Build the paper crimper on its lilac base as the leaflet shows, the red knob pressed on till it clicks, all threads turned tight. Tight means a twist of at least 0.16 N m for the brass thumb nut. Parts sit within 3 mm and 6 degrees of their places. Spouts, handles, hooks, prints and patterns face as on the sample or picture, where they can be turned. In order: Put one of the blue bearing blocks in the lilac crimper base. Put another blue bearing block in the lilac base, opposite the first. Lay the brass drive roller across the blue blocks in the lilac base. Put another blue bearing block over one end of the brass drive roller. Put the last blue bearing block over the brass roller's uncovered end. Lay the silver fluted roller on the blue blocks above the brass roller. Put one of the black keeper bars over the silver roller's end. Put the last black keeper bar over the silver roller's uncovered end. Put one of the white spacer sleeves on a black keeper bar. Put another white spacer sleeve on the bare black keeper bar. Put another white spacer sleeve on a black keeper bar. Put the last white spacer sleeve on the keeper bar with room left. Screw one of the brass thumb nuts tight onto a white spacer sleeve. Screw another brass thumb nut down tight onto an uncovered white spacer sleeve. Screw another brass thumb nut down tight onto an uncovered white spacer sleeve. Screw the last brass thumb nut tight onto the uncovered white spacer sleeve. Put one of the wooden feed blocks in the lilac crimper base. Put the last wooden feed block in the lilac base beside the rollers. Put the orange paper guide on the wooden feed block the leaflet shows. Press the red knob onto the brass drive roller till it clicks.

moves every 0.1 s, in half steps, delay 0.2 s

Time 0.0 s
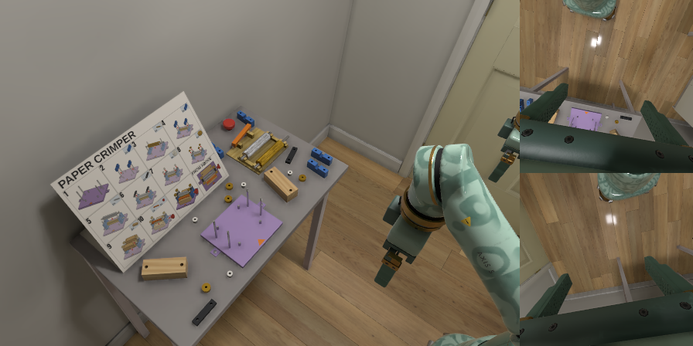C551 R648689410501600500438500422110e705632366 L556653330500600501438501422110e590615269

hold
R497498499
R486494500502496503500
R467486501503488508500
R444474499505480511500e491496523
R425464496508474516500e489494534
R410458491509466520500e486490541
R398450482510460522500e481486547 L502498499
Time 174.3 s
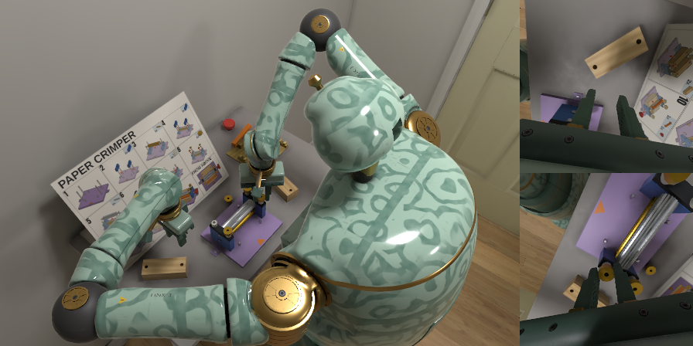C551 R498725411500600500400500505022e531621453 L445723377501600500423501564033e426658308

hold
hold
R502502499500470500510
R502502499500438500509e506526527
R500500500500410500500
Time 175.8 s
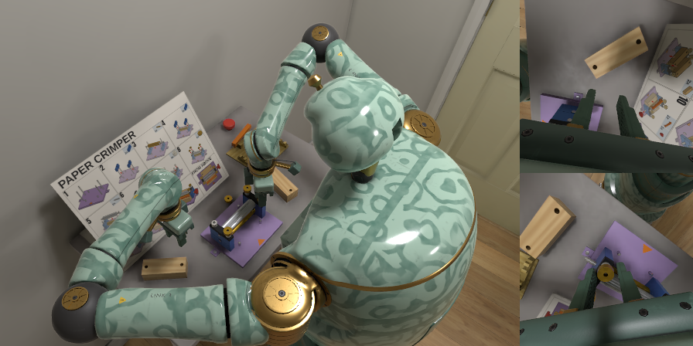C551 R498726411500600500532500405031e534639465 L445723378501600500423501564033e426658308

R502500499500386500500
R500500500502384499500
R500498500501384502500
R502498499501386502500
R502500499500386500500
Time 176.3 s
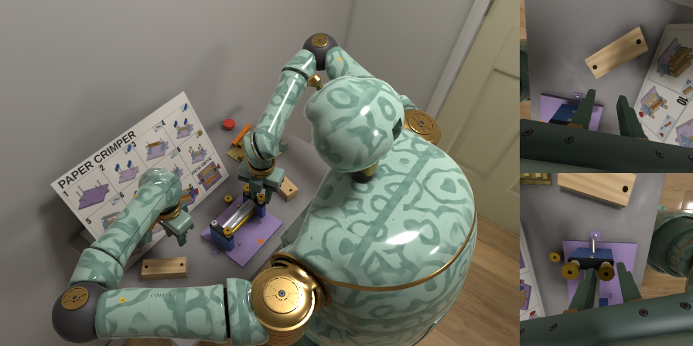C551 R498726411500600500598500480031e536647468 L445723378501600500423501564033e426658308

R500500500500386500500e504538507
R500500500500386500500
R503500501501386502500
R502500499501386502500
R502500499500386500500
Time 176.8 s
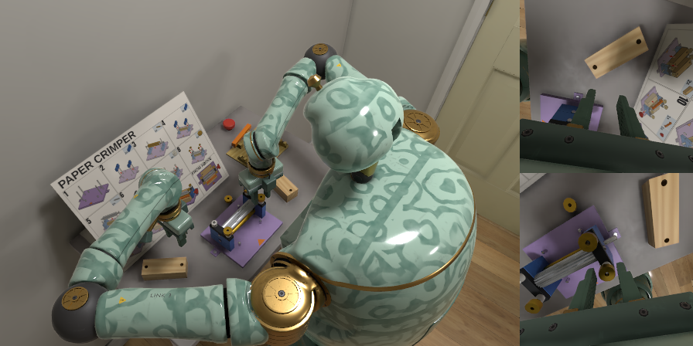C551 R498726411500600500575500566031e537654470 L445723378501600500423501564033e426658308

R500500500500386500500
R500500500500386500500
R500500500501386502500
R502498499501386502500
R502498499500388500500e506536498
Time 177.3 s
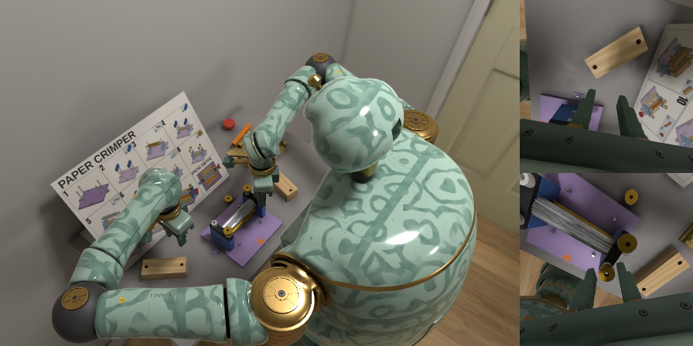C551 R498726411500600500472500596031e539664470 L445723378501600500423501564033e426658308

R502500499500404500500
R500500500500428500478
R500500500500484500500
R501498497500542500500
R501498497500584500500
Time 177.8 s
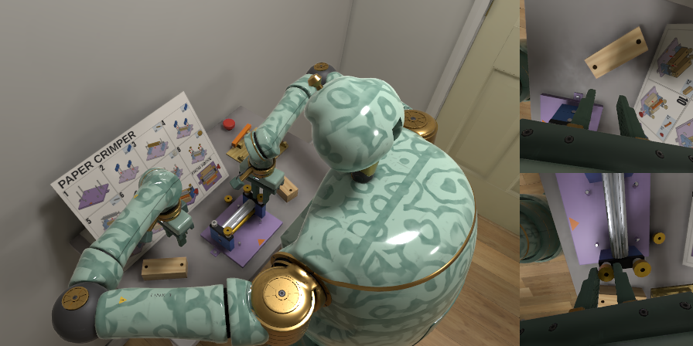C551 R498726411500600500418500557021e540670470 L445723378501600500423501564033e426658308

R499498496500604500500
R499498496500612500500
R501498494500614500500
R502498496500614500500
R502498496500616500500
